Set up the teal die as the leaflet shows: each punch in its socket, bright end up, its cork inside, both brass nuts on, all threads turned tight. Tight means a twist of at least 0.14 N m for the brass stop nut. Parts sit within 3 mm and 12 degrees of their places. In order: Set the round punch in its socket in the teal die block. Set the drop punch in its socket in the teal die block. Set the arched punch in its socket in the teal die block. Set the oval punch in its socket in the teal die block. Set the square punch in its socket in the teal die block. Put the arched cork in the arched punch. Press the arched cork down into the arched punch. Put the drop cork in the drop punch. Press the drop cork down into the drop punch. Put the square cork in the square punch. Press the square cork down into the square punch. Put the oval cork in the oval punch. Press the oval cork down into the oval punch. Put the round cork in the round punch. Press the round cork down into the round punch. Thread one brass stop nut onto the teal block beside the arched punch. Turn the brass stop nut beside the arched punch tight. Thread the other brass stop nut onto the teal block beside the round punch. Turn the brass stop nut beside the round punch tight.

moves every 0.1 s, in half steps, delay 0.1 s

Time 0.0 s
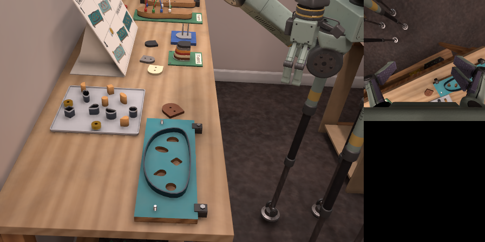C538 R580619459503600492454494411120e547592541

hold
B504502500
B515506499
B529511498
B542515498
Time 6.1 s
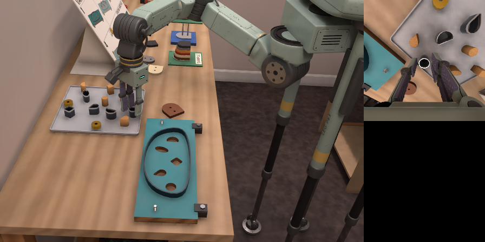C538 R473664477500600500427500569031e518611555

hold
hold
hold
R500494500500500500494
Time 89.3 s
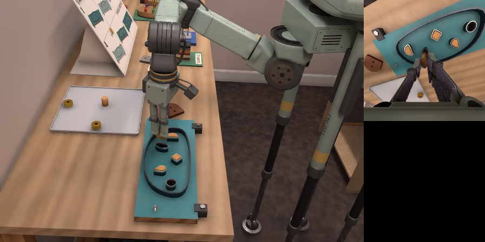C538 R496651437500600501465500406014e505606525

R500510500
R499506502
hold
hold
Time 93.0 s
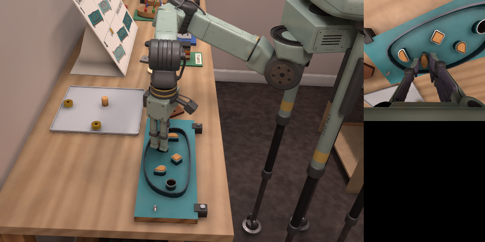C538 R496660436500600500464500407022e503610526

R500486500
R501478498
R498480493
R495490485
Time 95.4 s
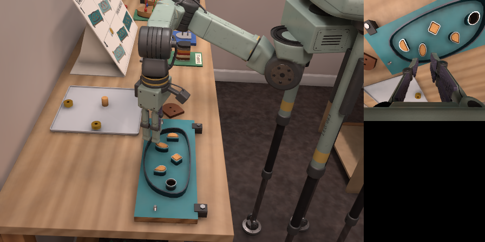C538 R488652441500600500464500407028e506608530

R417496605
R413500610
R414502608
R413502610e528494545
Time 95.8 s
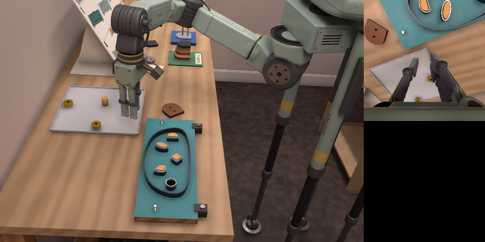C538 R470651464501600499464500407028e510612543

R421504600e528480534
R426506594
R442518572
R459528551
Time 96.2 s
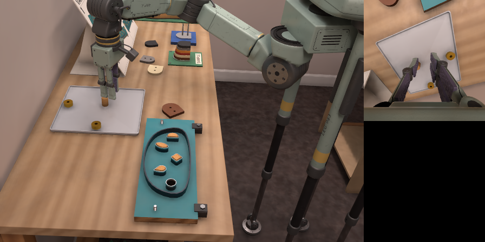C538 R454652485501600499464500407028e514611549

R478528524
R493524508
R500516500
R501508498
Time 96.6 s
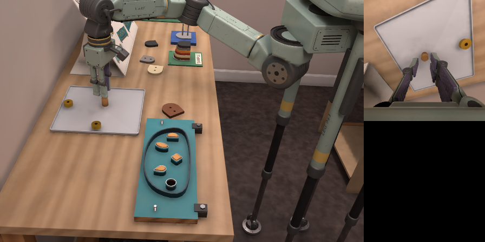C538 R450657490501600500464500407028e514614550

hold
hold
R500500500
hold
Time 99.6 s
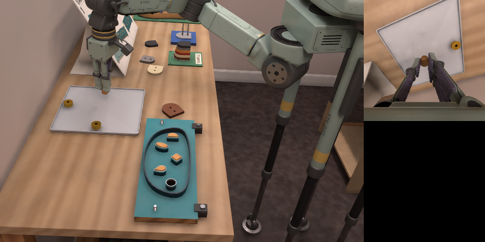C538 R453647483491600499466496406017e516608550

R558476398490488537500
R563490391486486537500
R567498386484484530500
R570500383486484520500
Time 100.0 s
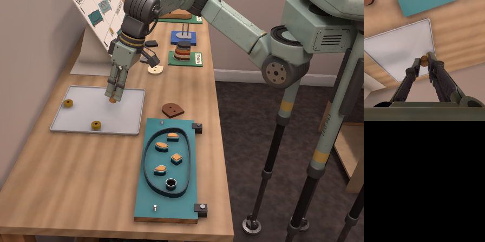C538 R467643460466594489479481404017e518605550

R570500385490486509500e468500454
R572500384493484497500e450520429
R571502386498484489500e447516409
R572502384506484479500
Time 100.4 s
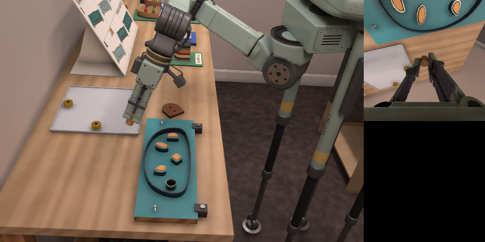C538 R482643436468593481489476403017e509606536

R571502386514486473500
R572500390520486469500
R566506399523486468500
R556514414521488474500
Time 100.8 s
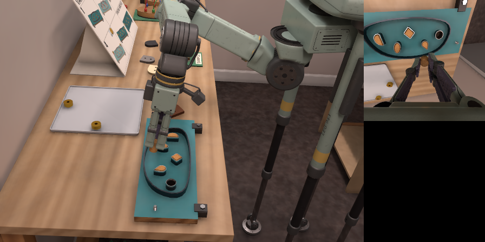C538 R495644415487599490495489401017e504603514

R540524440515494482500
R524534466508496490500
R511536483504498495500
R502530494
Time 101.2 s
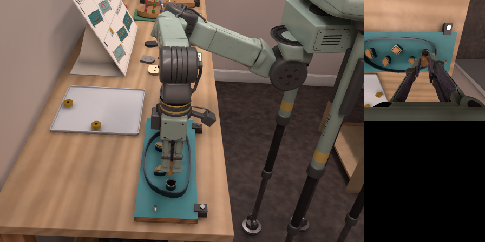C538 R502650404499600500499500400017e502604493

R500520500
R499510502
hold
hold
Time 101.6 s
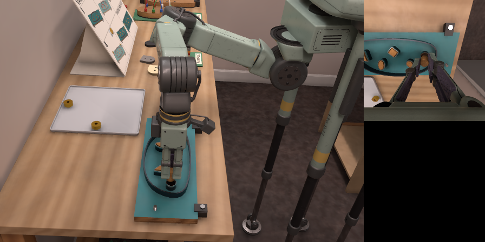C538 R502653404500600500499500400017e501607493

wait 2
R501502498
R503506499500498500500
R503510499
R503512499
R500510500
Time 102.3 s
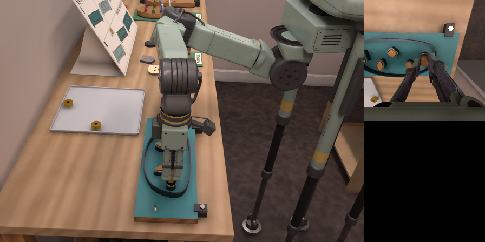C538 R503655403500600500500500400017e501607493

R500510500
R500510500501500498500
R500512500
R500512500
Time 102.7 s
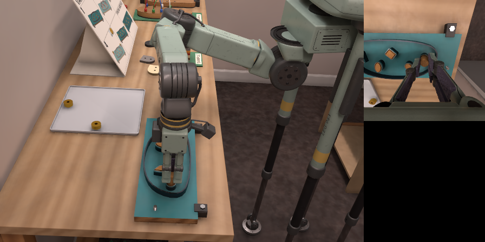C538 R503656403500600500500500400017e501608493

R500512500
R500514500
R500516500
R500518500
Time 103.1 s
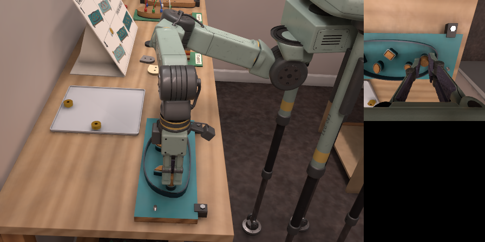C538 R503658403500600500500500400017e501609493

R500520500
R500518500
hold
hold
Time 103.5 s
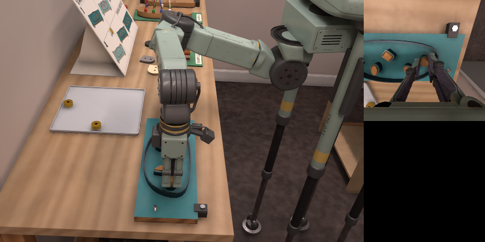C538 R503660403500600500500500400017e500610493

hold
R500500500
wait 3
R500502500500500500510
R500502500500500500508
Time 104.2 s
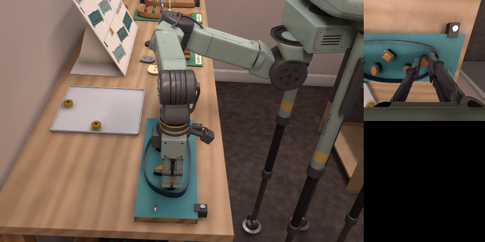C538 R503660403500600500500500400017e500610493

hold
hold
R500494500
R500482500
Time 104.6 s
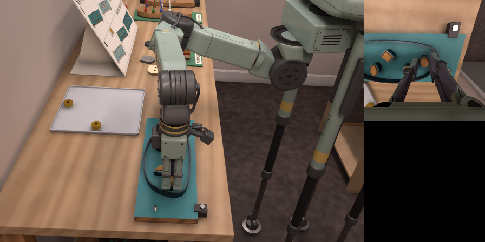C538 R503660403500600500500500400026e500610493

R501476496
R500480489
R498492482499500502500
R500502478
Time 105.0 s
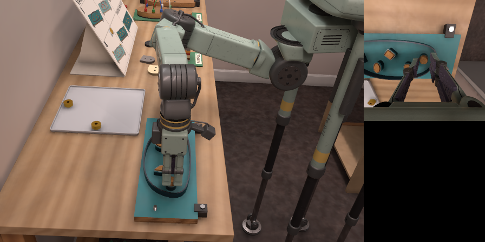C538 R503656402500600500500500400026e501608491

R499508480
R498514489
R499518497
R502520501
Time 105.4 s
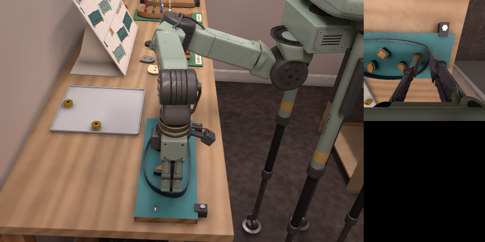C538 R503658399500600500500500400026e501609488

R500528500
R500530500
R500526500
R500524500
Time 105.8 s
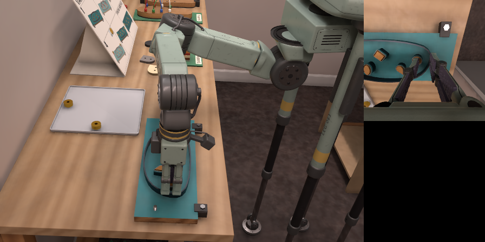C538 R503660399499600500500500400025e501610488

hold
hold
R501514496498500499509
R500504496
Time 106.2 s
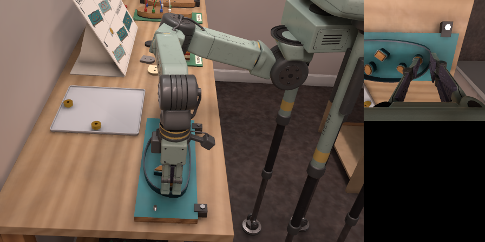C538 R503660399499600501500501400025e501610488

R497484501496500500500
R489460513494500504500
R471448532488498508500
R453452550484496515500
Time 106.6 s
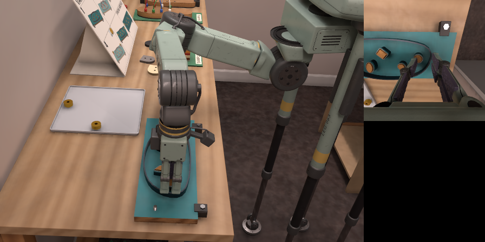C538 R501655401497600498500498400035e501607493

R432468570481496523500
R420482587481496527500
R412494597488496525500
R411498599495494519500
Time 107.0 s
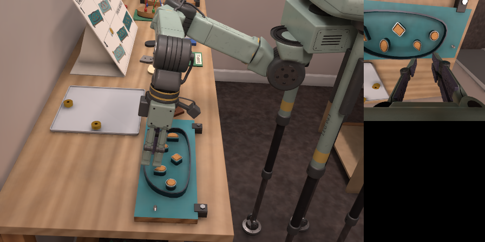C538 R486649417481597485505485401035e503607518

R412500597502494511500
R414500596509496504500
R413504598515496493500
R416508596517496483500
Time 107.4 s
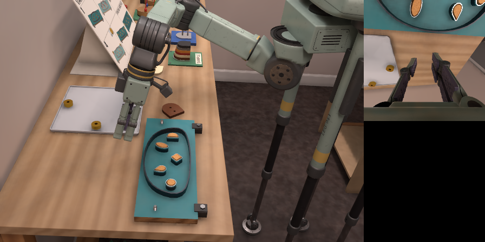C538 R468649437475596486510488401035e506609532

R419518593518496475500
R429530584517496472500
R446542563513496477500
R462546543509498482500
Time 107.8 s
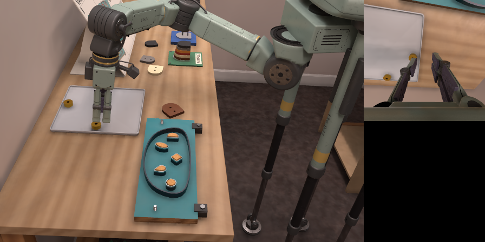C538 R452653457494600497512498401035e504613531

R481538521
R493528506
R500516500502500501500
R500508500
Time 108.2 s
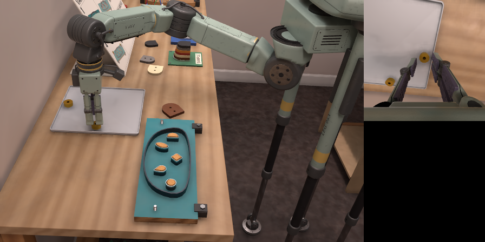C538 R448661461500600500513500401035e503616530

hold
hold
hold
R501506498500502500500
R503514499500504500500
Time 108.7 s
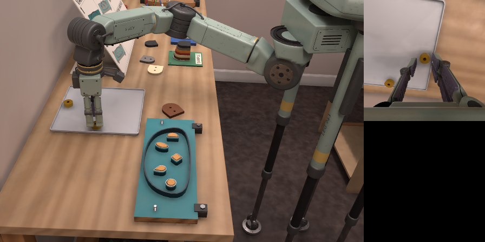C538 R448661461500600500513500401035e503617530

R503520499
R500518500500502500500
R500514500
R500508500
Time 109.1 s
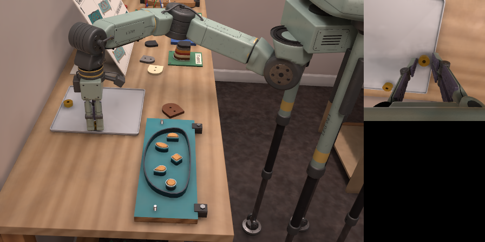C538 R448665460500600500511500401035e503618531

R499504502
hold
hold
hold
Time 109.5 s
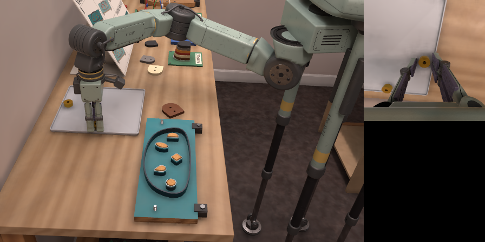C538 R448666461500600500510500401035e503619531

R501500498500500500485
hold
hold
hold
hold
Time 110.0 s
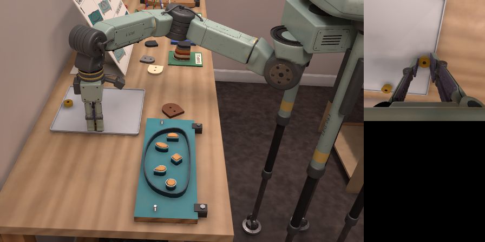C538 R448666460500600500510500401026e503619531

hold
R500496500500500500492
R500490500
R500476500
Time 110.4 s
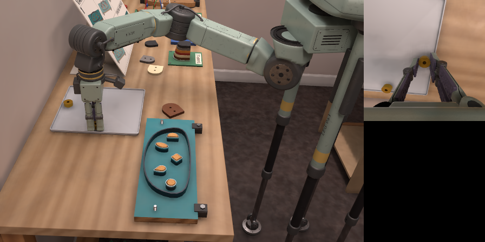C538 R448665460500600500510500401026e503618531

R500460500
R510454502500496500500
R527456502500486500500
R556466504500472500500
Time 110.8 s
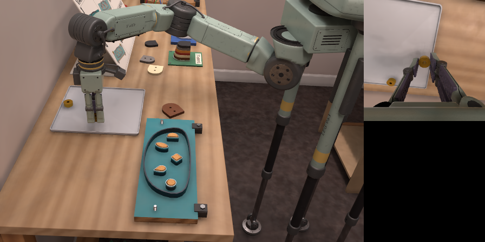C538 R451656461499600500515500401026e504614531

R590480505500456500500
R617492506500440500500e531486559
R636498507499432497500e537482561
R635502506500434496500e530492550
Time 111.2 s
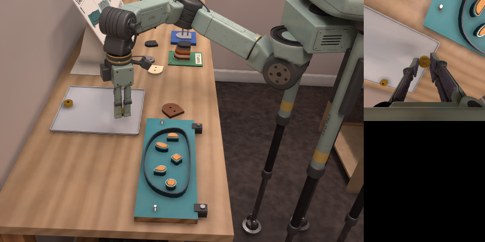C538 R474654462498600500552501415026e511611543

R612504504501444496500
R582508504501458496500
R551510502501474498500
R525510501499488497500
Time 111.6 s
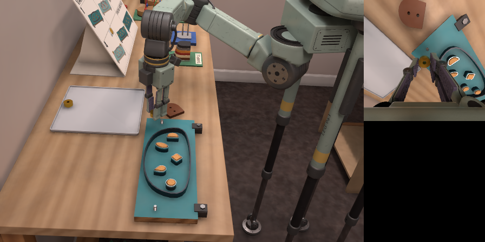C538 R492655463499600500576501435026e514612549

R506508500499496497500
R500506500
hold
hold
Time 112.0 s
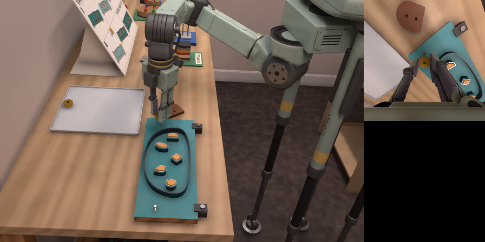C538 R493656463500600500577500436026e513614549

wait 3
R502502501
R503504503
R506506507
R506508507501500503500
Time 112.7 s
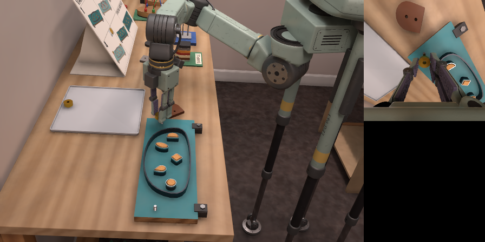C538 R494657463500600500577500436026e514614550

R506508507
R504508506
R505510504
R503510503
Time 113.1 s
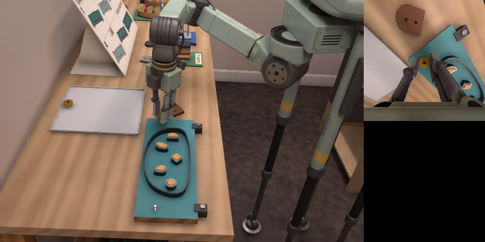C538 R495659465499600500577501436026e515615551

R502510501
R502512501
R500500500
hold
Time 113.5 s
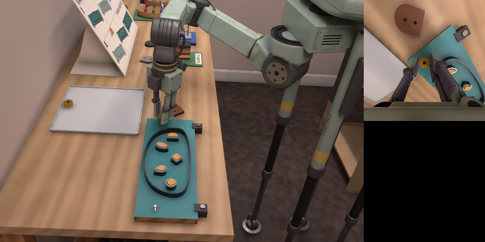C538 R495659465498600500577501436026e515615551

hold
hold
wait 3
R501498503495500502500
R501500503
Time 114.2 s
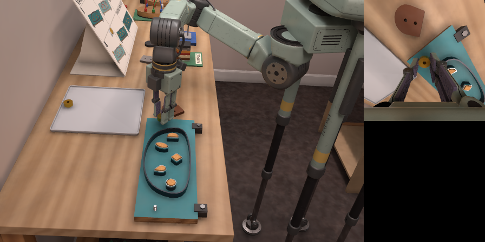C538 R495659465499600500577501436026e515615552

R501502503496500500500
R500506500
R500508500
R500508500
